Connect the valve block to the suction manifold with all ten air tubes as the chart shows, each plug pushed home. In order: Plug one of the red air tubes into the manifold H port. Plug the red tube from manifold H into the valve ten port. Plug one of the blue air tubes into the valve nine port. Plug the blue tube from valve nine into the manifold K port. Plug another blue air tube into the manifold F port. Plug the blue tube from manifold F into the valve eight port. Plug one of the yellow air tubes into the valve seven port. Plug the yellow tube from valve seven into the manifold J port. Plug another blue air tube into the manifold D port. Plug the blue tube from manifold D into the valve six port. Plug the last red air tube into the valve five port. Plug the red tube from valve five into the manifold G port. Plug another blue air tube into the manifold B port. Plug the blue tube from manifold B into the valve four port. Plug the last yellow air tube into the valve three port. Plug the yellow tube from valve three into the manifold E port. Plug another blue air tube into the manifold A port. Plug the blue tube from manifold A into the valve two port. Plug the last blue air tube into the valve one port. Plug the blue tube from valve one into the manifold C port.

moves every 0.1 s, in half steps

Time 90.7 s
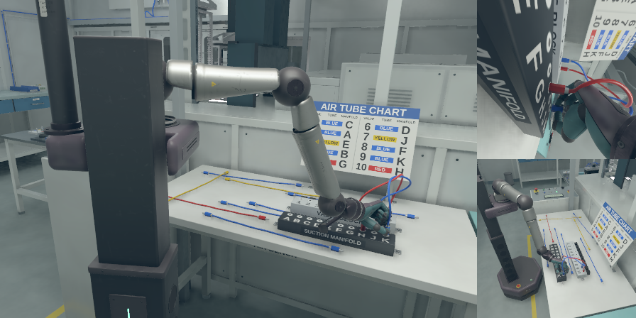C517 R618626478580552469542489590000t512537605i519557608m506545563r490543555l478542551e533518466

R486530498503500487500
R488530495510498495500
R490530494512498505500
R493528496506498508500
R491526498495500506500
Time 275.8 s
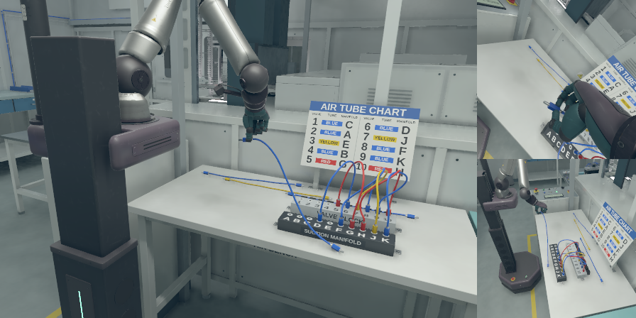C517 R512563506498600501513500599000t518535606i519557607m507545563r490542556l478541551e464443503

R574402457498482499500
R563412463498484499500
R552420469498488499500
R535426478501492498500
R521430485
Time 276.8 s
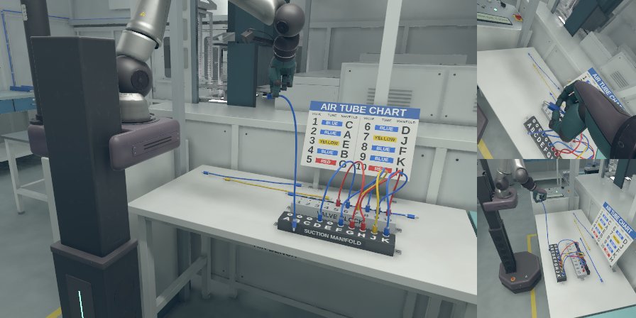C517 R526528498500600500501500600000t518535606i519557607m507545563r490542556l478541551e456435493

R488424513
R477448523
R469472533
R459490546
R454496555
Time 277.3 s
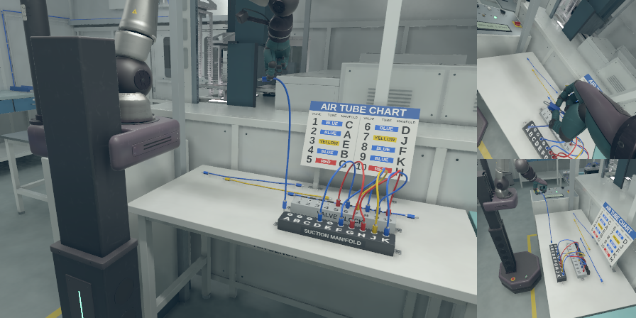C517 R523518503499600500501500600000t518535606i519557607m507545563r490542556l478541551e446431488

R442498567
R434500577
R425500588
R417498598
R412498604
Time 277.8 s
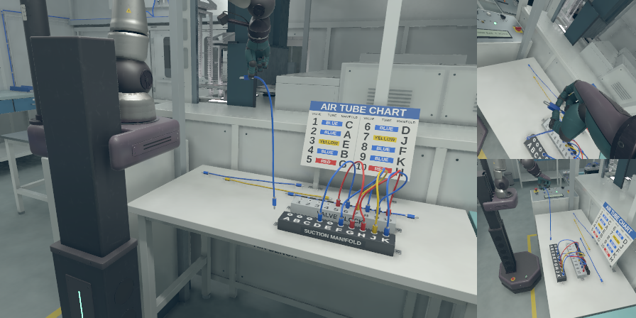C517 R510518519499600499501501600000t518535606i519557607m507545563r490542556l478541551e434428477

R408498607
R412498602
R419498597
R427498587
R436502577
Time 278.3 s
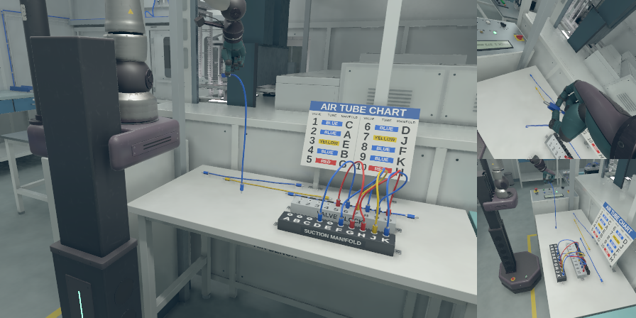C517 R490517543500600499501501600000t518535606i519557607m507545563r490542556l478541551e430427468

R446510564
R457522552501500498500
R475546535502500496500
R491568522500498494500
R514596502502500490500
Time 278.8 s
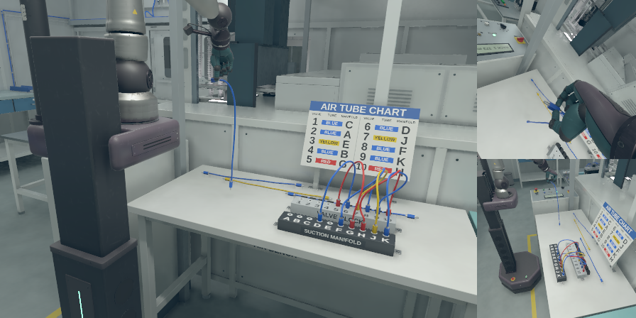C517 R481524554501600499501501600000t518535606i519557607m507545563r490542556l478541551e431428473

R532614485502500486500
R554622468501500481500
R570620455501500477500
R584614448500500474500
R592608440500500470500
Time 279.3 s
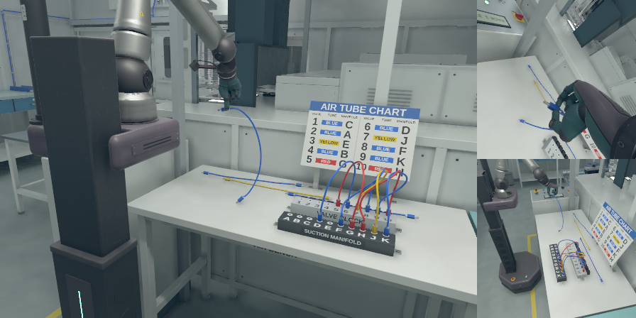C517 R493549549515599500501500600000t518535606i519557607m507545563r490542556l478541551e438432493

R599600437500500468500t502521487i505478483r500501499e570552598
R603594434500500463500e575564602
R608588432501500461500e578576604
R610584433502500460500
R613582430500500459500
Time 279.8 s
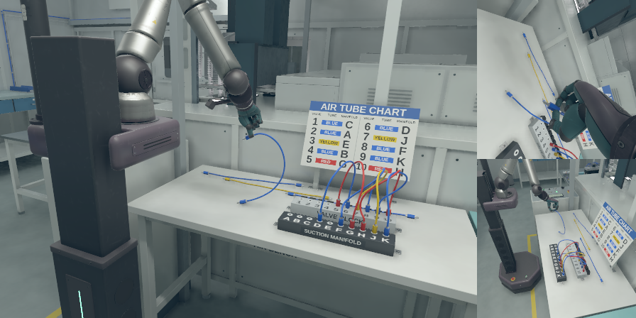C517 R516570535539592499501500600000t518535606i519557607m507545563r490543556l478541551e455446515

R611582431500500459500
R611584431500500459500
R606586431500500459500
R604590432500498459500
R598596434500498459500e596656524
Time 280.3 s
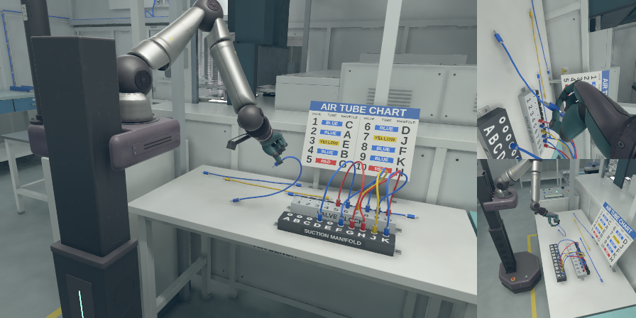C517 R541588521564577499501500600000t518535606i519557607m507545563r490543556l478541551e477473528

R590602440501500461500
R580608448500500463500
R562606459500500470500
R548602468501500477500
R531584478501500483500
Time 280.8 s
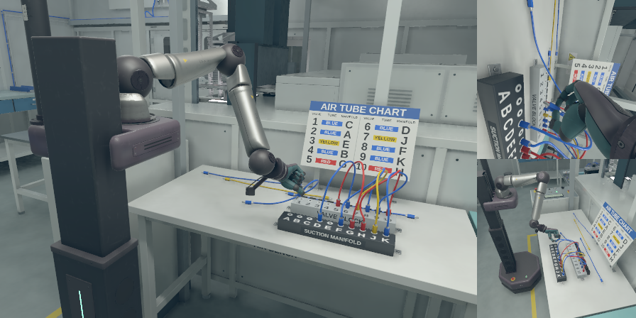C517 R558610510581559499501501600000t518535606i519557607m507545563r490543556l478541551e493505527

R518566488500500489500
R507544494500498494500
R501526498
R499512497501500498500
hold
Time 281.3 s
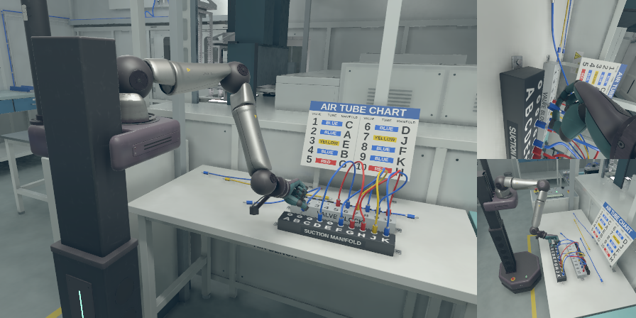C517 R561620508584555499501500600000t518535606i519557607m507545563r490543556l478541551e496516524

R498500499
hold
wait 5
R499504502501498498500
R501510503500498496500
R501516503
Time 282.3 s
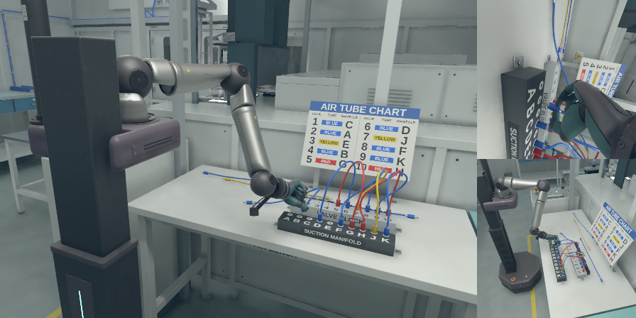C517 R561621508584554499501500600000t518535606i519557607m507545563r490543556l478541551e496517524

R499516502
R496512498
R494508498
R492506499
R492504499
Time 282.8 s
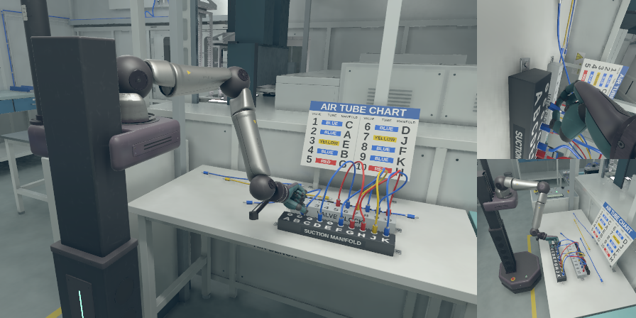C517 R561623509585553500500500600000t517536605i519557608m507545563r490543556l478541551e496520524

R490502498501498507500
R486500497501500513500
R484500496501500520500
R481500494500500522500
R481500494500500522500
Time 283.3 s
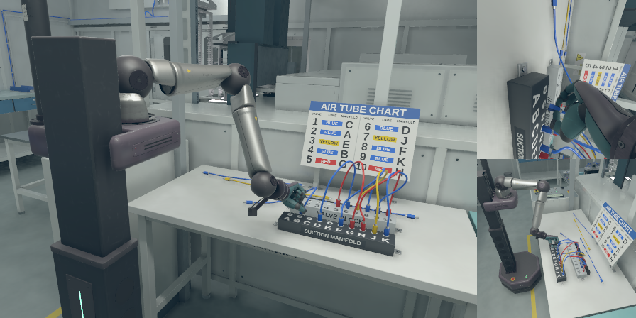C517 R559623509580560500500500600001t516535606i519557608m507545563r490543556l478541551e497517524

R479502493500500522500
R478504495500500522500
R478506495499500519500
R483508495499500508500
R488508493497500497500
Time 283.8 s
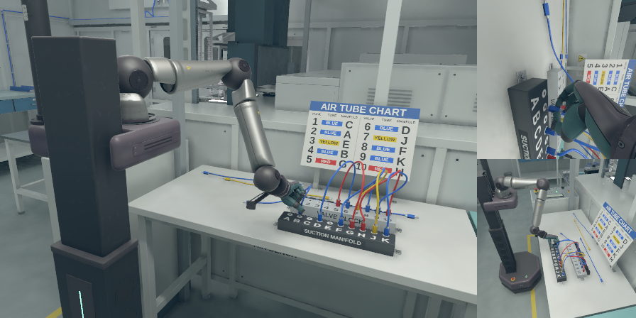C517 R556623509572569500500499600001t514535607i518557608m507545563r490543556l478541551e497513523

R492508494499500493500t507525482i506476483
hold
hold
hold
R492506494500500500500
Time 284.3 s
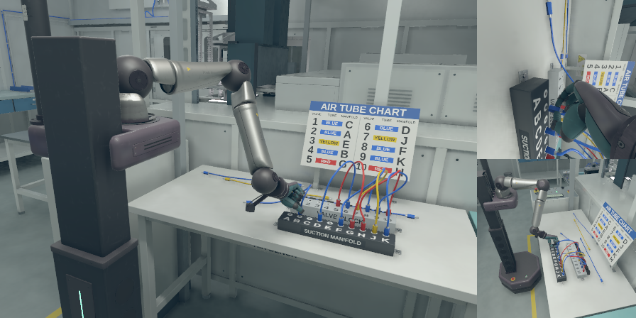C517 R556624509575567500500499600001t514535607i518557609m507545563r490543556l478541551e497514523

R492508494505500493500
R490510494511500485500
R489514495515500480500
R491514496515500478500
R493514495512500486500
